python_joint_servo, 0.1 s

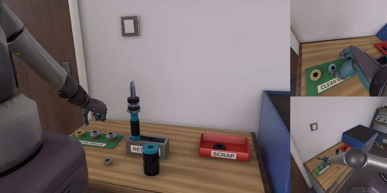R joints -48 69 -33 86 122 -4 -33, 655 210 96, 24 29 -93, 77 -64 0, 33, tips 15 14 125, 15 80 126, 6 43 74, -10 40 66, -21 39 59. Torso joints 787. Base. Camera -117 -279 466, 90 31 -30, 31 -95 -5
arm.servo_j([-0.837, 1.205, -0.576, 1.496, 2.130, -0.068, -0.575])
arm.gripper.move(0.033)
arm.move_thumb(0.015, 0.014, 0.125)
arm.move_index(0.015, 0.080, 0.126)
arm.move_middle(0.006, 0.043, 0.074)
arm.move_ring(-0.010, 0.040, 0.066)
arm.move_little(-0.021, 0.039, 0.059)
torso.move(0.787)
base.move(0.000, 0.000, 0.000)

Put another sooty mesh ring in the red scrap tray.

arm.servo_j([-0.770, 0.990, -0.520, 1.626, 2.075, -0.099, -0.684])
arm.gripper.move(0.035)
arm.move_thumb(0.015, 0.013, 0.125)
arm.move_index(0.015, 0.081, 0.125)
arm.move_middle(0.006, 0.043, 0.075)
arm.move_ring(-0.010, 0.040, 0.067)
arm.move_little(-0.022, 0.039, 0.059)
